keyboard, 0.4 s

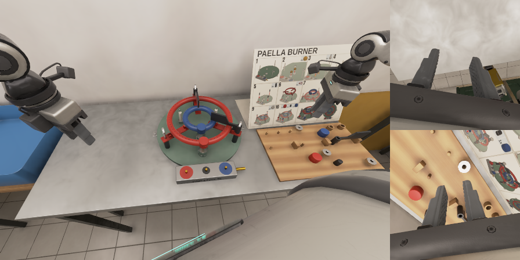R 420 356 367, -1 100 0, 31 0 95, 24. L -297 309 223, 0 100 1, 94 0 -33, 45. Base. Head -22 52. Camera 1341, 0 78 62, 100 0 0

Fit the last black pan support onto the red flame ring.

R> d102 f15 s32 q16
